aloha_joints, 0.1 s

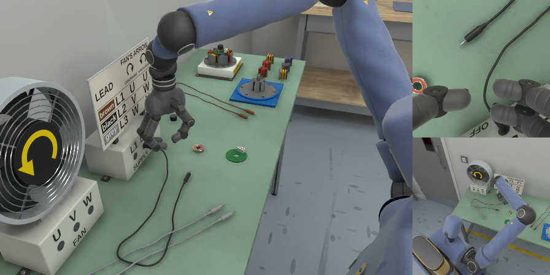R joints 142 19 -119 101 -70 45 98, 701 -29 937, 1 1 -100, 35 94 1, 22, tips 0 -23 159, 15 21 160, -15 21 160. Torso joints 322. Base. Camera 121 551 1517, 50 -65 -57, -80 -60 -1
[2.470, 0.325, -2.077, 1.769, -1.229, 0.783, 1.719, 0.14, 0.000, -0.023, 0.159, 0.015, 0.021, 0.160, -0.015, 0.021, 0.160, 0.322, 0.000, 0.000, 0.000]

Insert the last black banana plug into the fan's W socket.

[2.467, 0.352, -2.042, 1.825, -1.240, 0.773, 2.062, 0.14, 0.000, -0.023, 0.159, 0.015, 0.021, 0.160, -0.015, 0.021, 0.160, 0.321, 0.000, 0.000, 0.000]
